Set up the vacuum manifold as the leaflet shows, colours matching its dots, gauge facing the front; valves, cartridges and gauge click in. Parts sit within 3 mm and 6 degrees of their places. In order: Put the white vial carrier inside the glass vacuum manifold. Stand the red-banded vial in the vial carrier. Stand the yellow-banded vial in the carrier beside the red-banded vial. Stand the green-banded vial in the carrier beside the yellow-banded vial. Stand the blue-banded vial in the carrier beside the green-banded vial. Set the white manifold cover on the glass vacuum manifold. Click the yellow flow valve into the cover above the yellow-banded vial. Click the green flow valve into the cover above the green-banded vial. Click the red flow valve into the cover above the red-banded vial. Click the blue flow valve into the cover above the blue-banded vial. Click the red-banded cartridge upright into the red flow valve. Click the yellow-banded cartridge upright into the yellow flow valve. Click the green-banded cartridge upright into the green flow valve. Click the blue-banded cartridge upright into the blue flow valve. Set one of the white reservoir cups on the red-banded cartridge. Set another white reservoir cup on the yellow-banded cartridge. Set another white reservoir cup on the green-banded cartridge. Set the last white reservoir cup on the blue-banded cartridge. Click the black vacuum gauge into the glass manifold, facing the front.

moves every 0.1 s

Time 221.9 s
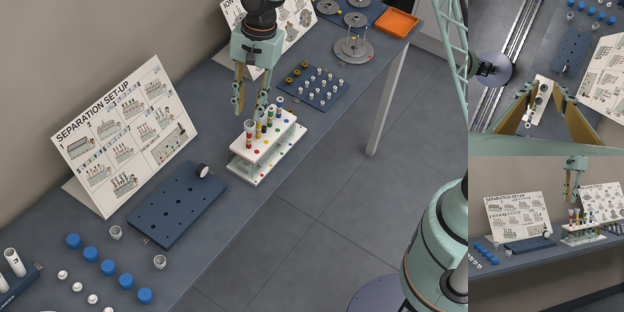C552 R508802528492598482407500537041e591640499

R462498445
R461498445499498501500
R461499445
R461500445498498501500
R462502444498498502500
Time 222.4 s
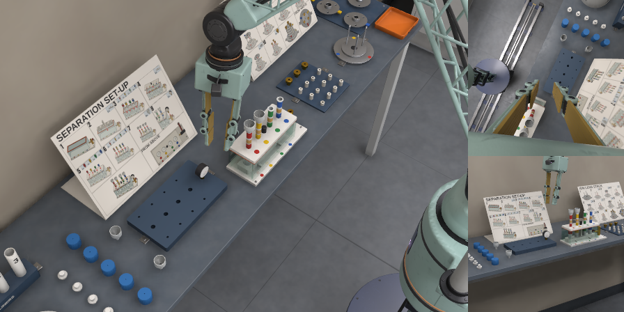C552 R489801500494598482406501534041e580643486

R461505445498498502500
R462511446
R462517448498498502500
R464526450
R467533453498498502500
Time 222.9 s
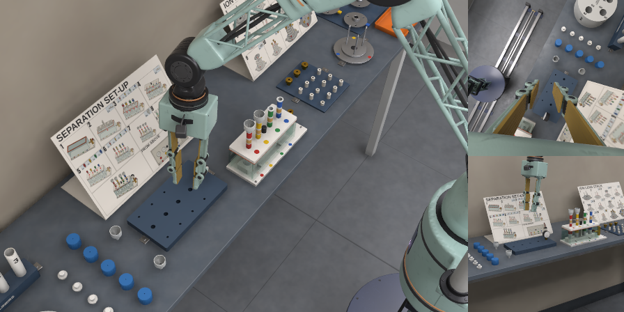C552 R469807472495598482405501531041e565650474

R470543458
R474551464498499502500
R479557471498499502500
R483559476498499502500
R486555480499499502500
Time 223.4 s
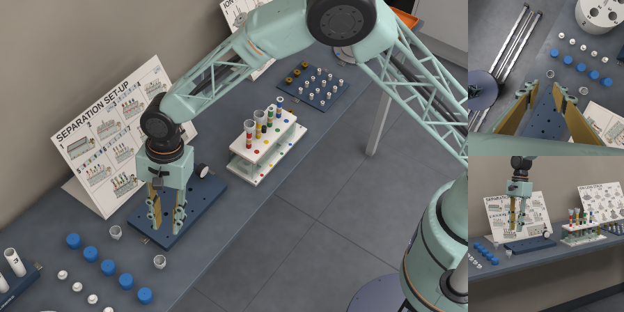C552 R457833455496598481404501528041e544667466

R487549483499499502500
R490540486
R492533490
R495523493
R496514496
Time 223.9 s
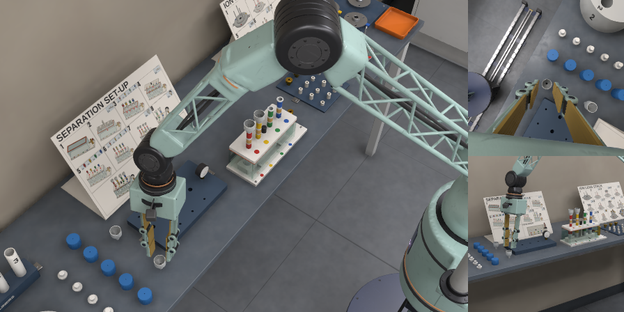C552 R452852448495598480404501527041e532680463

R498508498
hold
hold
hold
hold
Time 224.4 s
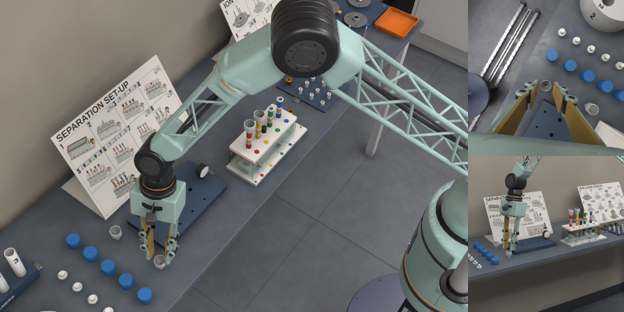C552 R451854447494598480404500527041e531681463

R500505500
R500511499
R500518498
R500519498
R500515499
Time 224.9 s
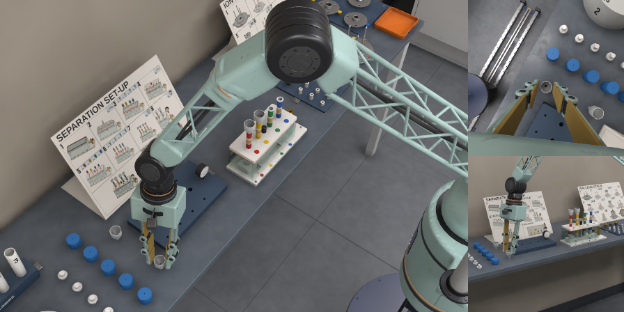C552 R451860446495598480404500527041e528684462

R499510499
hold
R500502500
hold
hold
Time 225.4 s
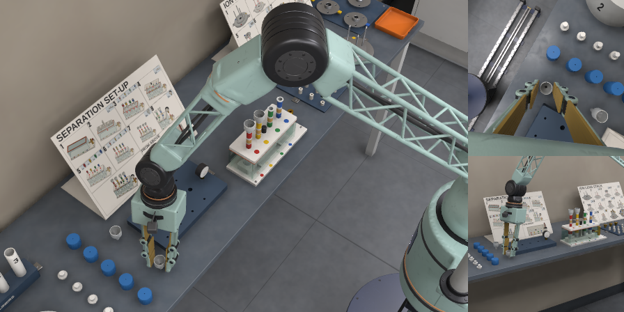C552 R451863446494598480404500527041e527686462

R500500500500499500487
hold
R500500500500500500500
hold
hold
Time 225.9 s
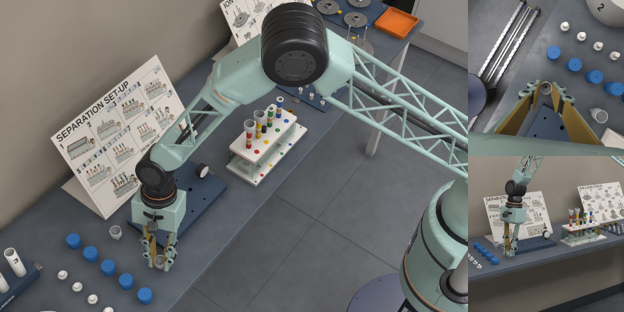C552 R451863446494598480404500527030e527686462

hold
R500499500
R500491500
R500481500
R502467503
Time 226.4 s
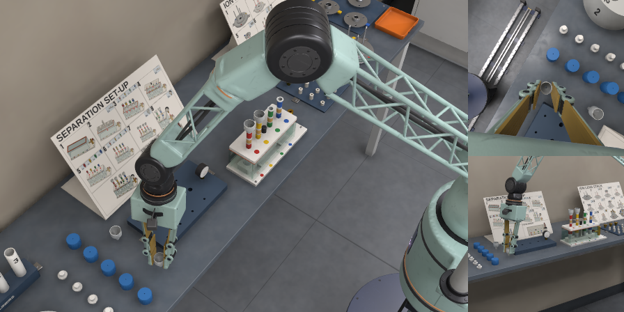C552 R451858446494598480404500527030e529684462

R505456507500499500500
R511445515
R515439521500499500500
R518438526500498499500
R520439528
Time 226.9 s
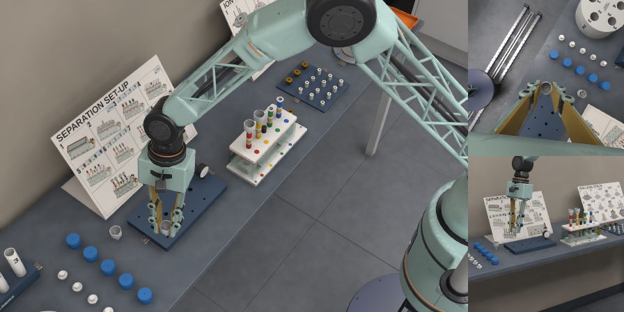C552 R458828456493598480403498525030e546665467

R522443532500498498500
R526447537500498498500
R530456544500497498500
R534465549
R537474553500498498500
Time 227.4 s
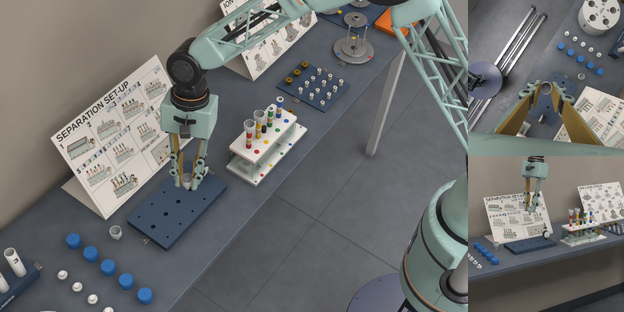C552 R473805477494598479402499522030e567649476

R539481556500498498500
R540489557501497498500
R540494557501497498500
R541498558
R541500559501498498500
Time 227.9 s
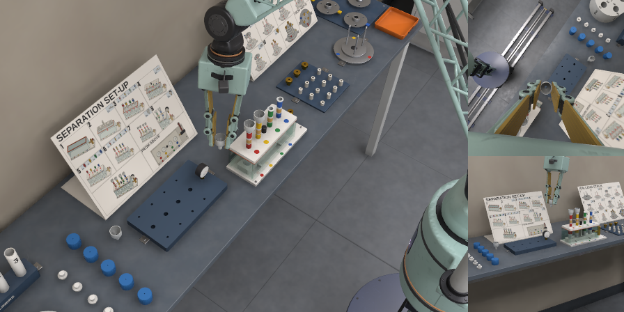C552 R492800503494597478402498518030e581642489

R541502559502498498500
R541502558502497498500
R541503558
R541504558502498498500
R539506556502498498500
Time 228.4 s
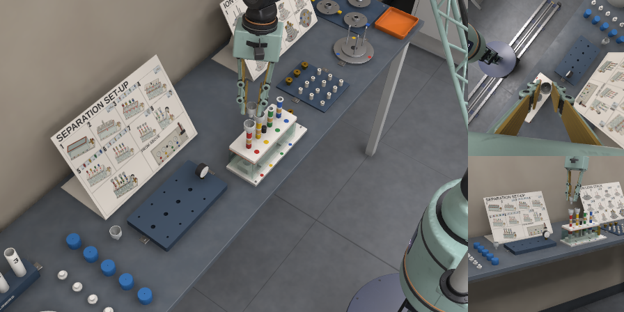C552 R515801535495597478401498515030e592641503

R537507552
R532511546502499498500
R526514537502499498500
R516521524
R509525513
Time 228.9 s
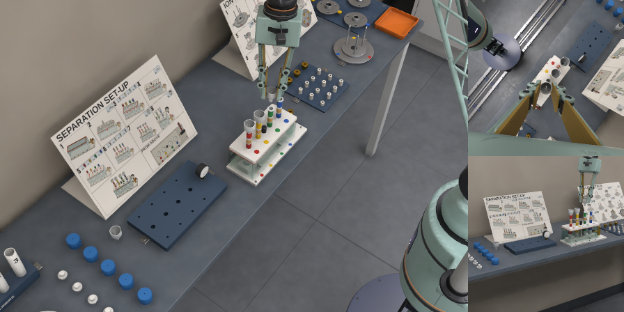C552 R528808553496597478401499513030e595643515

R503523505
R501516502
R500508501
R500503500
hold
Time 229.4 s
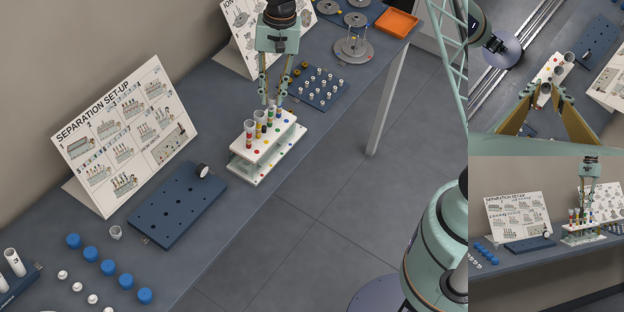C552 R529814554497598479401500513030e592646518

hold
R500505500
R500509500500500499500
R499512500
R499511500
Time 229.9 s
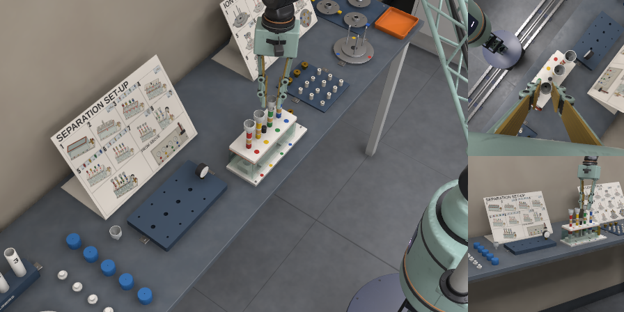C552 R528818554498598479401501513030e590648519

R500510500
R500508500501500500500
R500504500
R500501500
hold
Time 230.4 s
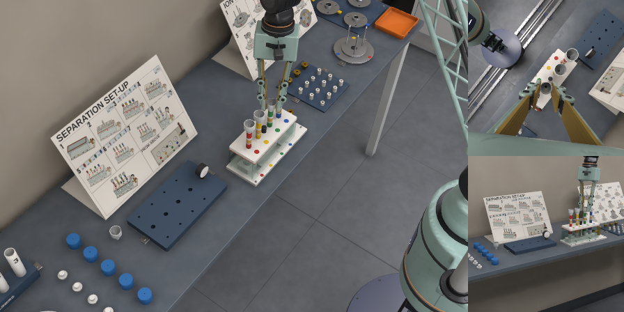C552 R528820554498598480401501513030e589649520

hold
R500501500500500500511
hold
hold
hold
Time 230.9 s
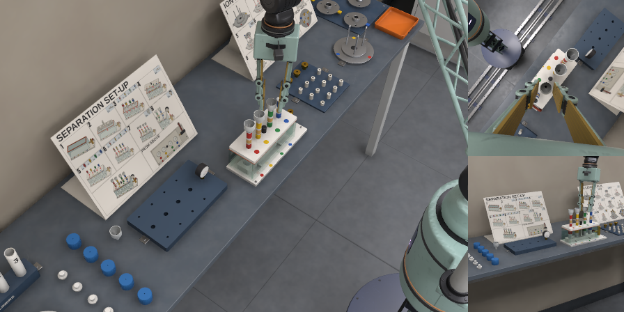C552 R528821554498598480401501513041e589649520

R500498500
R500491501
R500483502
R500473503
R498469502
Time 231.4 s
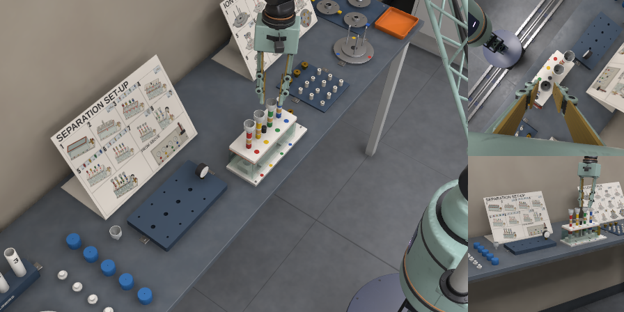C552 R528812555498598480401500513041e592646518

R491470496
R482477487
R468485475501500499500
R458489467
R451494460502500500500
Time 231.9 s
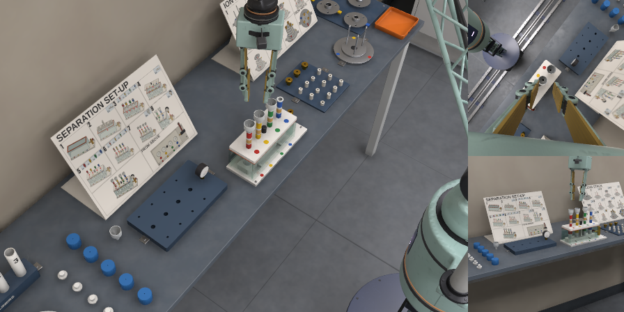C552 R514803544499598482401501513041e590643509

R448496459502501500500
R446496456502501501500
R445498457501501501500
R447500457501501501500
R446500457501501502500
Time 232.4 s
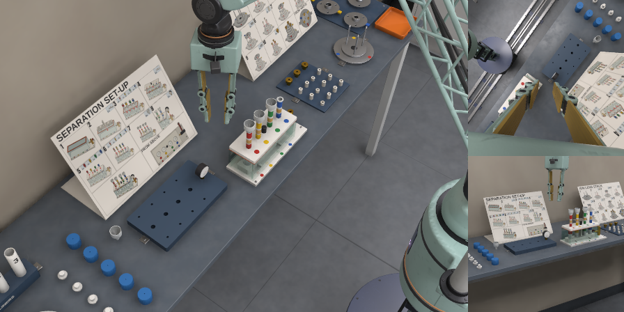C552 R486801523501599487401503515041e576648497

R446500456502501502500
R446501457502501502500
R445504457502501502500
R446508458502501502500
R447513458502501502500
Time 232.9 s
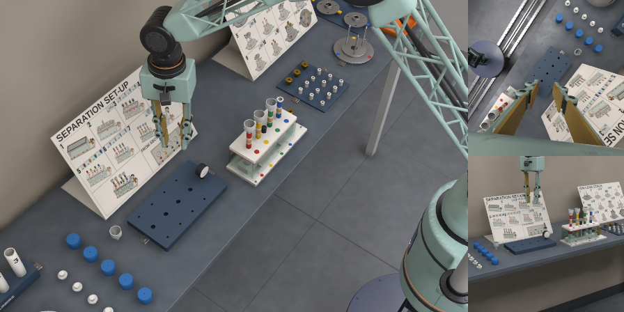C552 R459803501501600492401502516041e558657485

R448518459501501502500
R450527461502501502500
R452534463502501502500
R457543466502501502500
R462550470502501502500
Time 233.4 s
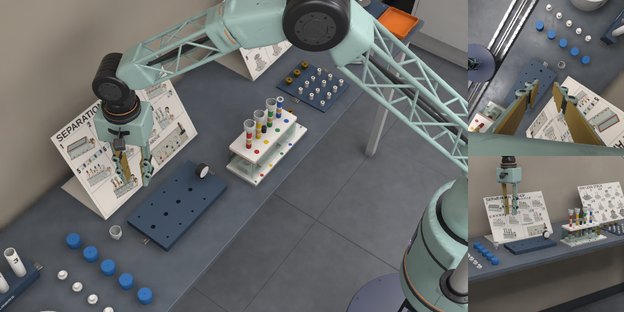C552 R434819482502600497402503518041e537675474

R468556475501501503500
R472558479501501503500
R477556483501501503500
R480551485
R484542488501500502500
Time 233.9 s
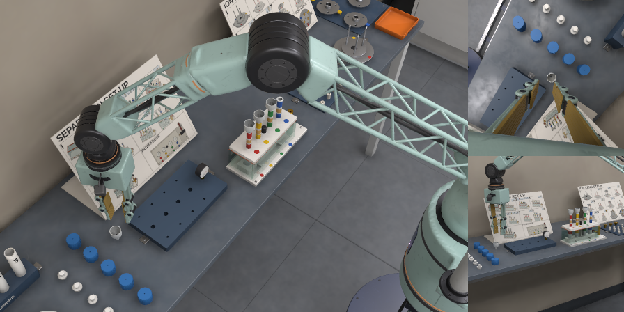C552 R422846472502600499402502520041e521696468

R487534491
R491523493
R494515497
R497507499
hold
